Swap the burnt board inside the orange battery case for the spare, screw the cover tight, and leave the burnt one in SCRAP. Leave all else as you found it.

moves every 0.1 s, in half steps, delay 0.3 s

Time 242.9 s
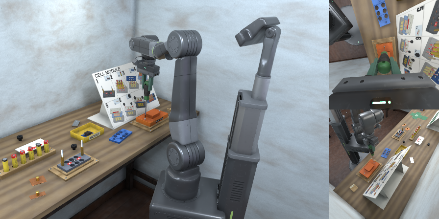C524 R490637616500600500415500553031e525558532

R503500499500388500500
R503500499500388500500
R502498501500388500500
R500498500502388501500
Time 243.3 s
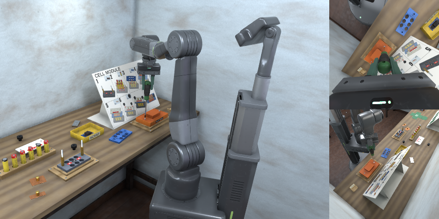C524 R491637616500600500404500471031e525558532

R500498500502390501500
R500498500500390500500
R500498500500388500500
R498500499502388501500
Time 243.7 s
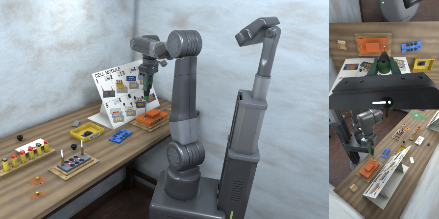C524 R491637616500600500459500409031e525558532

R498498499502390501500
R498500499501396498500
R501508498501436498500
R501514498500486500500
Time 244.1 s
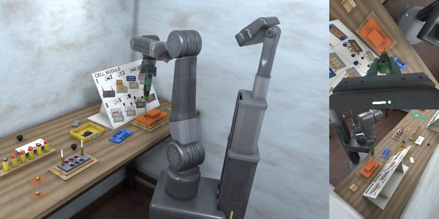C524 R491637617499600500532500405031e525558533

R501510498499544502500
R502504496500590500500
R502504496500610500500
R502504496500612500500
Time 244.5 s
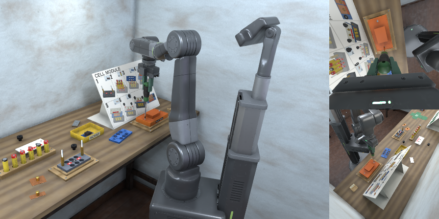C524 R491639617500600500569500427031e524558533

R502504496500612500500
R500504496500614500500
R500504496500614500500
R499504497500614500500
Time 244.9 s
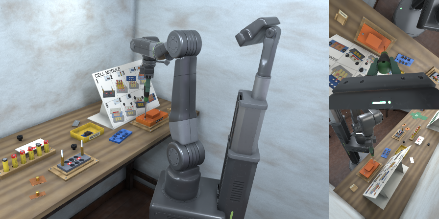C524 R491639616500600500495500400031e524558533

R499504497500614500500
R497504497500612500500
R497504497500612500500
R499504497500614500500
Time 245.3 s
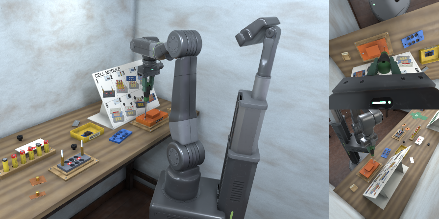C524 R491639616500600500421500439031e525558533

R499504497500614500500
R498504499500614500500
R496504498500614500500
R498504499500614500500
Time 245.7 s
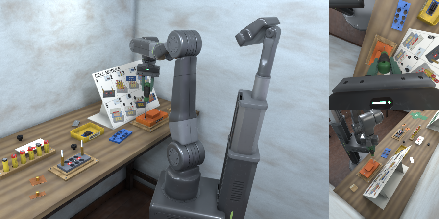C524 R491639616500600500402500519031e524558533

R498504499500614500500
R498504499500614500500
R498504499501612498500
R498504499500612500500
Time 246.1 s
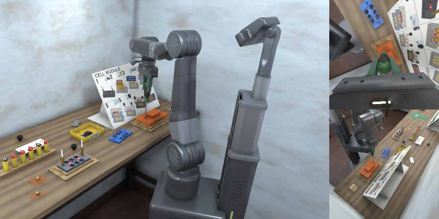C524 R490639616499600500451500587031e524558533

R499504502500614500500
R499504502500606500500
R500504500500566500500
hold
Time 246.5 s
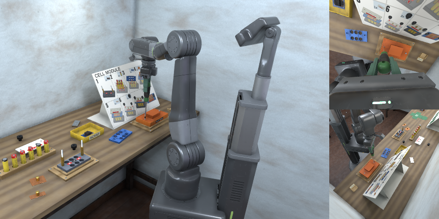C524 R490639616499600500533500594031e524558533

hold
R501504498500502500500
R501502498
R499494497
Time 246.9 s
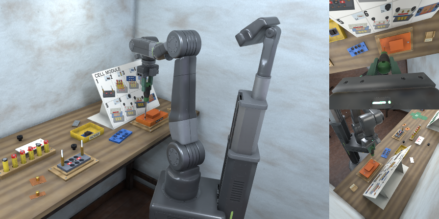C524 R490639616499600500567501574031e524558533

R499488497501494498500
R499488497501454498500
R500494496500410500500
R502498496500392500500
R502498496500390500500
R502498496500388500500
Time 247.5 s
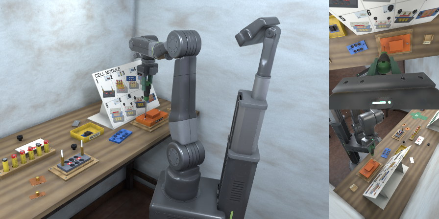C524 R490637616500600500555500583031e524558533

R502498496500388500500
R502498496500390500500
R502498496500390500500
R503498497500388500500
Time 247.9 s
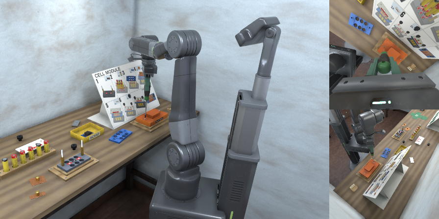C524 R490637616500600500474500597031e524558532

R503498497500388500500
R503498499500388500500
R503498499500388500500
R503500499500390500500
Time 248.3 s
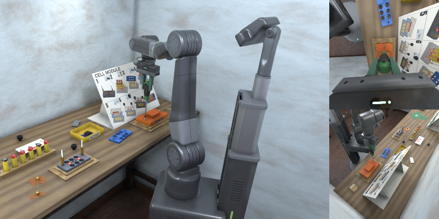C524 R490637616500600500410500544031e525558532

R503500499500390500500
R500498500500388500500
R500498500502388501500
R500498500502388501500
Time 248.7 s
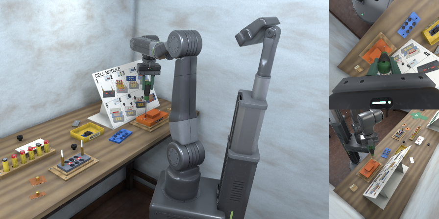C524 R491637616500600500408500461031e525558532

R500498500500388500500
R500498500500390500500
R500498500502390501500
R498498499502388501500
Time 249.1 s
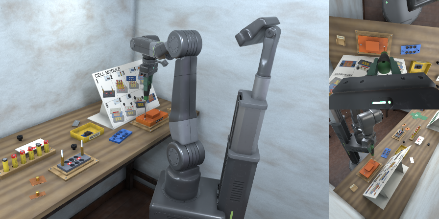C524 R491637616500600500469500405031e525558532

R498500499501396498500
R498508499501436498500
R501516498500486500500
R502512496499544502500
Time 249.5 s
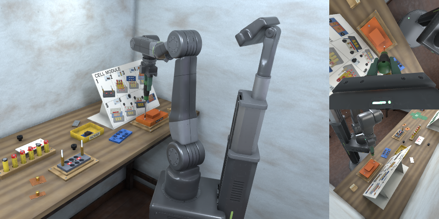C524 R491637617499600500552500414031e525558533

R502504496500590500500
R502504496500610500500
R502504496500612500500
R502504496500612500500
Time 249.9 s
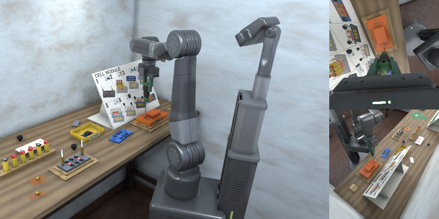C524 R491639617500600500563500422031e524558533

R500504496500614500500
R500504496500614500500
R499504497499614502500
R499504497499614502500
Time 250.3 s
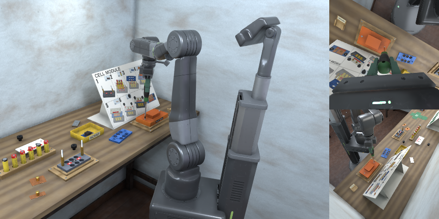C524 R491639616500600500484500401031e524558533

R497504497500614500500
R497504497500614500500
R497504497502614501500
R499504497502614501500
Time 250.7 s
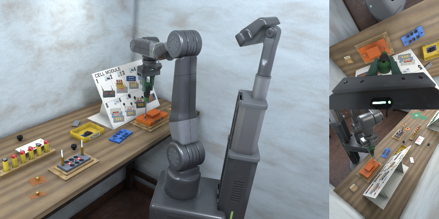C524 R491639616500600500415500447031e524558533

R498504499500612500500
R497504501500612500500
R497504501500614500500
R498504499502614501500
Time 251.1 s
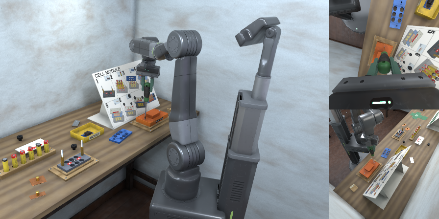C524 R491639615500600500405500530031e524558532

R498504499503614499500
R497504501501614498500
R499504502500614500500
R502504501500614500500
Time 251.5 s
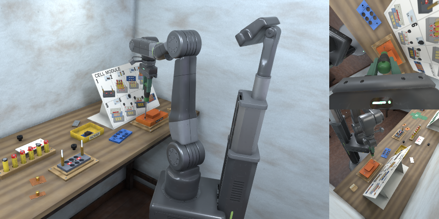C524 R490639616499600500460500592031e524558533

R502504501500606500500
R500504500501566498500
hold
hold
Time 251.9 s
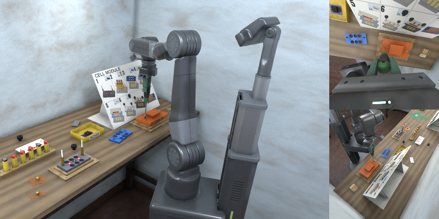C524 R490639616499600500534501594031e524558533

hold
R501494498
R501488498500494500500
R501488498500454500500
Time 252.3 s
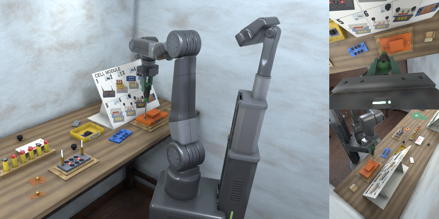C524 R490639616500600500567500574031e524558533

R500494496500412500500
R500498496502392501500
R502498496502388501500
R502498494500390500500
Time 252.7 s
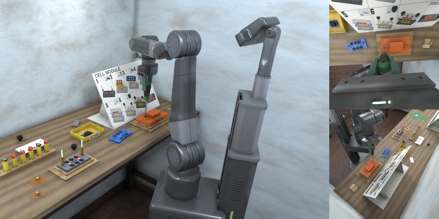C524 R490638616500600500555500584031e524558533

R502498494500390500500
R502498496500388500500
R503498497500388500500
R503498499500388500500
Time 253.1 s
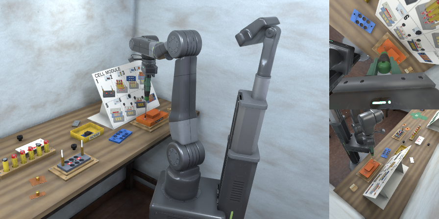C524 R490637616499600500465500594031e524558532

R503498499502390501500
R503498499502390501500
R503498499501388498500
R503498499501388498500
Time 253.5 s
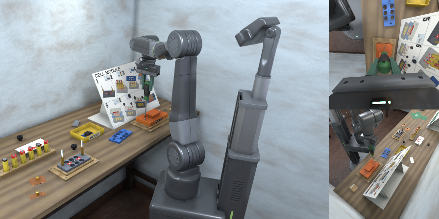C524 R491637616499600500406500534031e525558532

R501500498500388500500
R500498500500388500500
R502498501502390501500
R502498501502390501500
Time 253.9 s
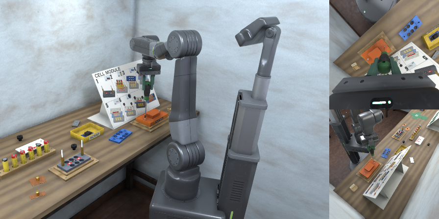C524 R491637616500600500413500451031e525558532

R500498500500388500500
R498500499500388500500
R498500499500390500500
R498498499502390501500
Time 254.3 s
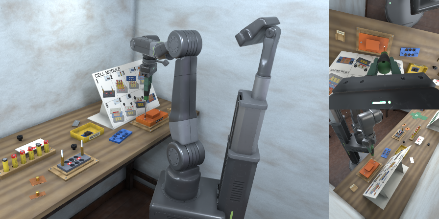C524 R491637616500600500479500402031e525558532

R498500499502396501500
R501508498500436500500
R501514498500486500500
R501510498500544500500
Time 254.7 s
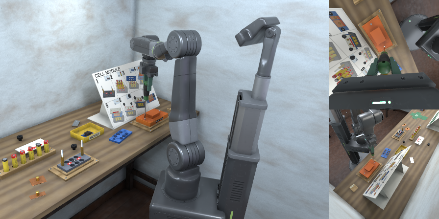C524 R491637617499600500560500420031e524558533

R502504496500590500500
R502504496500608500500
R502504496500612500500
R500504496500614500500
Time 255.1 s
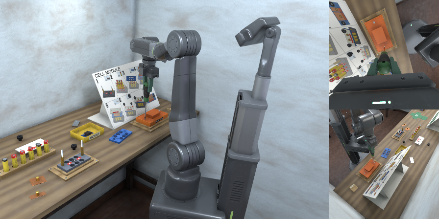C524 R491639617500600500555500416031e524558533

R500504496500614500500
R499504497500614500500
R499504497499614502500
R499504497500612500500
